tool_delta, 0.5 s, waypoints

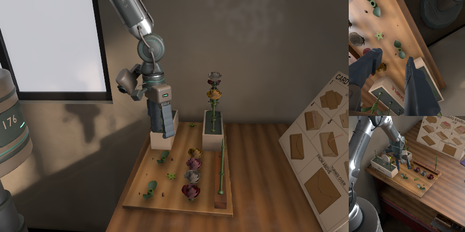R -68 357 701, 0 100 0, -57 0 82, 57. Base. Camera 1302, -2 41 91, 100 4 0

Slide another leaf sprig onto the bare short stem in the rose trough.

R499501596500500513500 B500500500
